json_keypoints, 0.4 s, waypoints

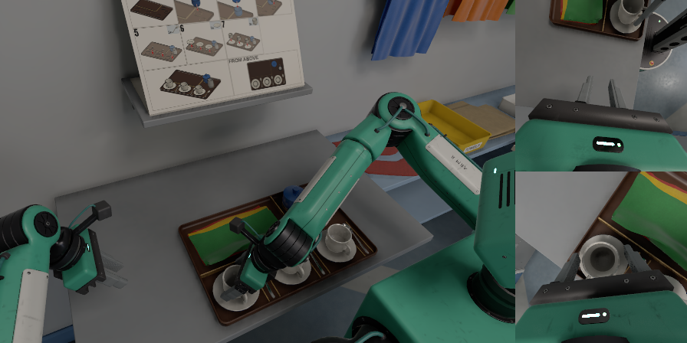R 391 257 61, 35 36 -87, 71 -70 0, 85. L 444 487 156, 1 -49 -87, -100 0 -1, 30. Base. Camera 0 461 774, 65 -39 -65, -46 -88 8
{"right": {"points": [349.6, 213.5, 164.6, 354.2, 293.5, 61.0, 428.8, 219.7, 60.5]}, "left": {"points": [442.5, 545.6, 260.7, 418.7, 486.9, 155.8, 468.5, 487.1, 156.2]}, "base": [0.0, 0.0, 0.000]}

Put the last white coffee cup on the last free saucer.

{"right": {"points": [350.2, 214.1, 204.1, 352.7, 295.7, 100.2, 429.8, 216.8, 98.8]}, "left": {"points": [442.4, 545.4, 260.9, 418.6, 486.8, 155.9, 468.5, 487.0, 156.3]}, "base": [0.0, -0.1, 0.000]}
